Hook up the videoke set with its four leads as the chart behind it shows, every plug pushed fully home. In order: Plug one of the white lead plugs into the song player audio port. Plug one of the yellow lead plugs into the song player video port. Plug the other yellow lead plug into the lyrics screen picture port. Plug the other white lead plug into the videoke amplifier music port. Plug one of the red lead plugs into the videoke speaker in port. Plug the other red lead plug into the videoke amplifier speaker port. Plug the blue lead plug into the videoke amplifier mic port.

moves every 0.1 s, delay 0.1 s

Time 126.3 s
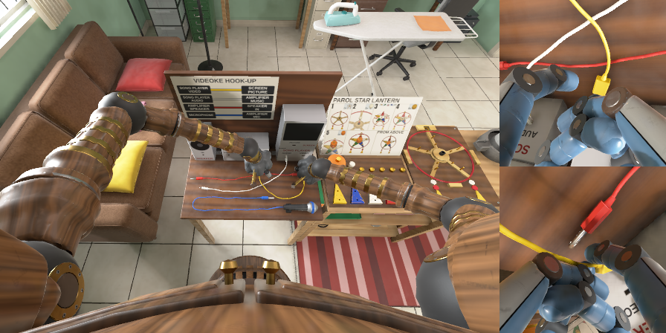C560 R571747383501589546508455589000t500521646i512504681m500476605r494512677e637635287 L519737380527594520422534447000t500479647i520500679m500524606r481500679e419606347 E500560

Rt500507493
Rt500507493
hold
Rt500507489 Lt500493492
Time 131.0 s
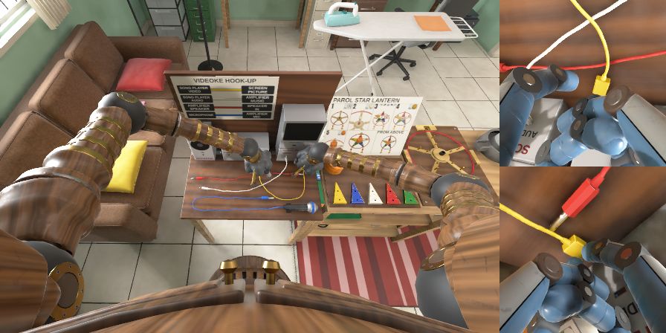C560 R572747391503594534507466594000t500521646i512500679m500476605r489500679e633630301 L519737380527594520422534447000t500479648i520500679m500524605r481500679e419606347 E500560

Rt500507492
Rt500507493 Lt500493489
hold
hold
R498488498500508500500 L495497493501501499500
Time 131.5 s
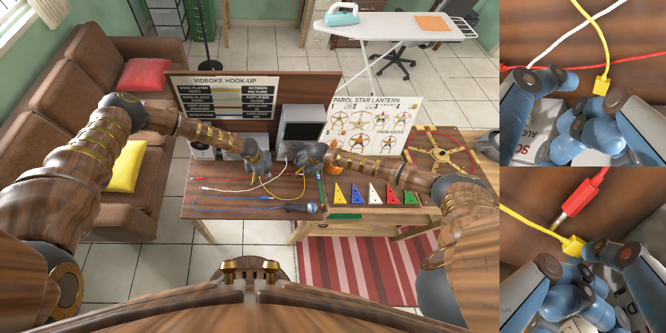C560 R573747391503594534507466594000t500521647i512500679m500476605r489500679e633630301 L519737380527594520422534447000t500479646i520500679m500524605r481500679e419606347 E500560

R497477496500516500500 L492495487501503498500
R493481491499518500500e494507499 L490495484501504498500t500493492
R491491486498518500500e490511500 L490495484501504499500
R490497484497518500500e487515498 L490495484501503498500t500493493
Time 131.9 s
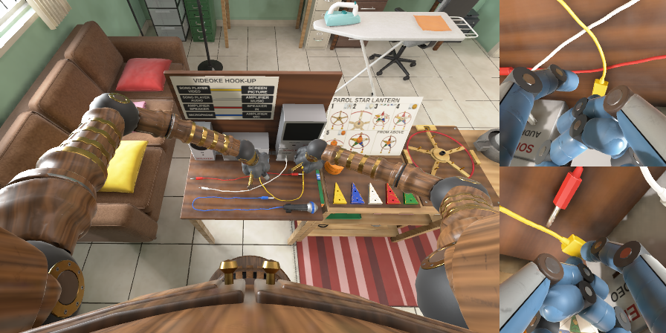C560 R571741389508594532524467591000t500521648i512499679m500476605r489499679e632632299 L516736375530593520421536450000t500479646i520500679m500525605r481500679e413606346 E500560

R489499483497519501500e486516496 L491495485501503498500
R489499483498519501500e486516496 L492496485501504498500
R490499483498518501500 L493496486501504499500t500493489
R490499483498518501500 L494497487500503499500
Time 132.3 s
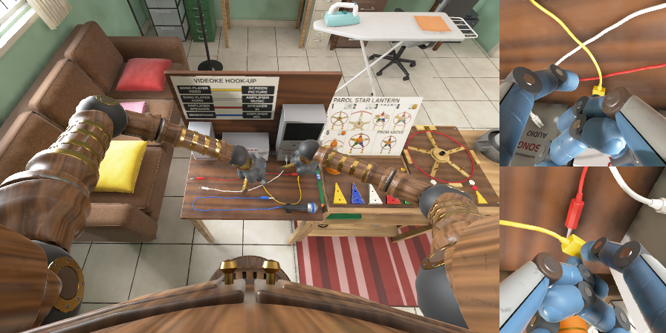C560 R567741381515596524553471580000t500521648i512499679m500476605r489499679e627640295 L513733368534592520419539456000t500479647i520500679m500524606r481500679e405606343 E500560

R490499482497518501500 L497497488500503499500
R490499483498518501500 L499498489500502499500
R491500483498518501500e487513494 L500498491500502499500
R491500483498518502500e487512494 L501499493500502500500t500493492
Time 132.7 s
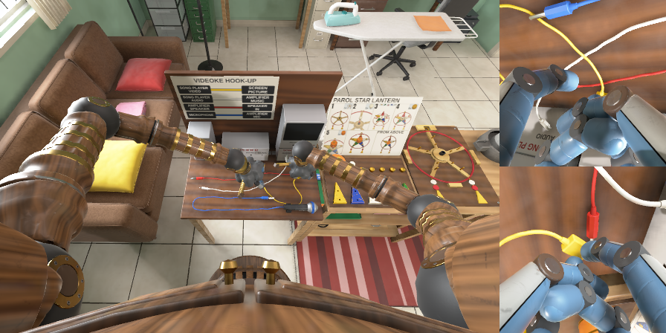C560 R564740375518597517571475565000t500521647i512499679m500476605r489499679e623646292 L512732364536592519418540458000t500479646i520500679m500524605r481500679e403606342 E500560

R491501485498518503500e487513492 L502499494500502500500t500493493
R494507489498517504500 L504499493500502500500t500493493
R497512493497516506500 L505499492500502500500
R499514497496514508500 L507499492500503500500
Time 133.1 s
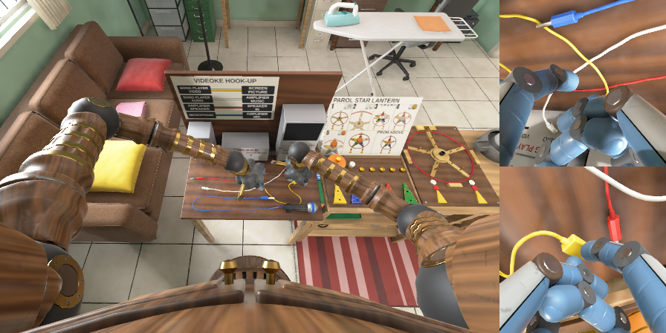C560 R560743368516598508589482541000t500521648i512499679m500476605r489499679e617653286 L513732361536592517417540461000t500479648i520500679m500524606r481500679e404606343 E500560

R501513499496512511500 L509499493500503500500t500493489e511496506
R503508500496508514500 L512499494500502500500
R504502500495505516500 L516499495499502500500
R504501500495504517500t500507489i488503493r511503493e504500492 L518500495499503499500
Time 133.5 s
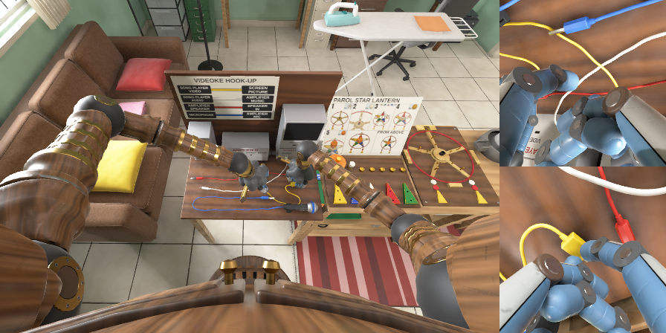C560 R560747368501600500596499528000t500521647i512498679m500476605r488498679e615656282 L517732359537591516416540464000t500479646i520500679m500524605r481500679e407606344 E500560

R503502500496503518500t500507490i484505490r514505491e503500493 L518500496499503499500
R503502499496503518500i482505489r517506489 L518500497499502500500t500493492
R503502499496503518500t500506492i482505489 L518499497499502500500t500493493
R504503499496503518500t500506493 L517500496499503499500
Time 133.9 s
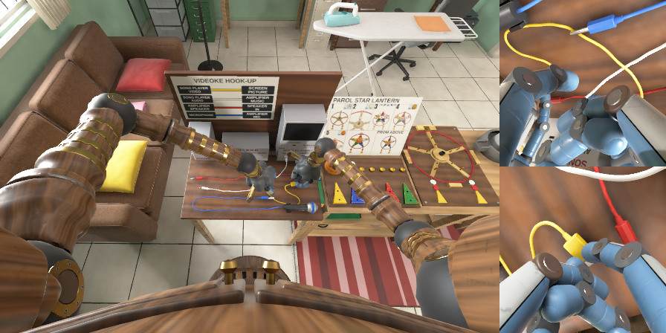C560 R560747368475597494594526522000t500522647i512501679m500476605r488501679e616657278 L525733357538592513415540467000t500479646i520500679m500525605r481500679e415606346 E500560

R504503499496503518500i482501489r518501489 L517500496499503499500t500493492
R503504498497504518500 L517500496499502499500e522496506
R501504498497504518500 L517500497499502500500t500493489e521496505
R501503498497503515500 L518499497499503500500e520498504
